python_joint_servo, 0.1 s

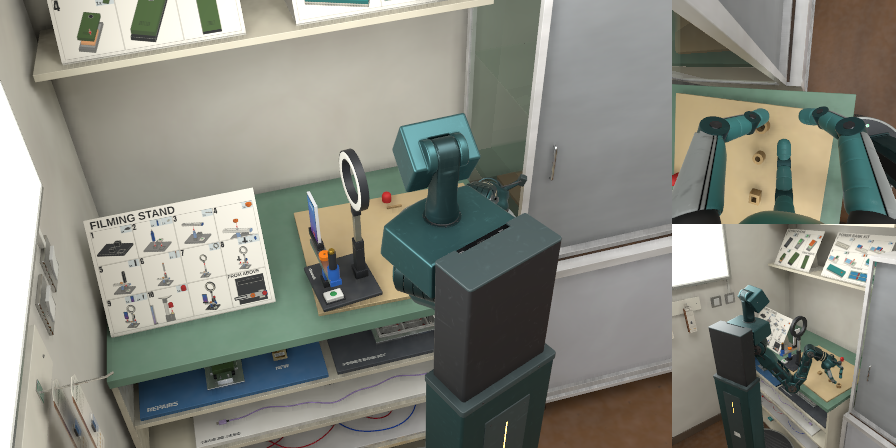R joints 62 30 136 4 -102 164, 281 -411 129, 7 -43 -90, -65 66 -37, 41, tips 0 -29 153, 25 15 153, -25 14 153. Torso joints 511. Base. Camera -764 691 1375, 66 -39 -64, -56 -83 -7
arm.servo_j([1.089, 0.518, 2.369, 0.070, -1.787, 2.860])
arm.gripper.move(0.041)
arm.move_thumb(0.000, -0.029, 0.153)
arm.move_index(0.025, 0.015, 0.153)
arm.move_middle(-0.025, 0.014, 0.153)
torso.move(0.511)
base.move(0.000, 0.000, 0.000)

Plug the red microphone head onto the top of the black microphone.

arm.servo_j([1.042, 0.586, 2.256, 0.130, -1.782, 2.877])
arm.move_middle(-0.025, 0.015, 0.153)
